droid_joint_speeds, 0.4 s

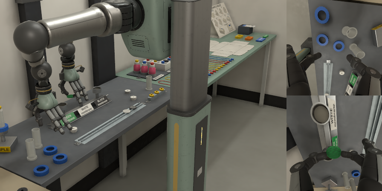R joints 85 -7 -109 76 -71 0 -6, 473 100 129, 0 0 -100, -100 0 0, 33, tips 0 -27 129, 23 79 145, 0 23 130, -23 79 145. L joints 92 85 -119 128 -68 -17 -50, 315 399 137, 0 0 -100, 100 1 0, 66, tips 0 42 141, 23 -103 129, 0 -41 142, -23 -100 132. Torso joints 795. Base. Camera -738 1305 806, 51 -77 -38, -84 -55 -1

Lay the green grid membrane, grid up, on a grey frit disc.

[-0.06, -0.31, -0.07, -0.57, 0.04, 0.16, -0.22, 0.85, 0.000, 0.000, 0.000, 0.000, 0.000, 0.000, 0.000, 0.000, 0.000, 0.000, 0.000, 0.000, 0.00, -0.01, 0.00, 0.00, 0.00, 0.00, 0.01, 0.47, 0.000, 0.000, 0.000, 0.000, 0.000, 0.000, 0.000, 0.000, 0.000, 0.000, 0.000, 0.000, 0.000, 0.000, 0.000, 0.000]
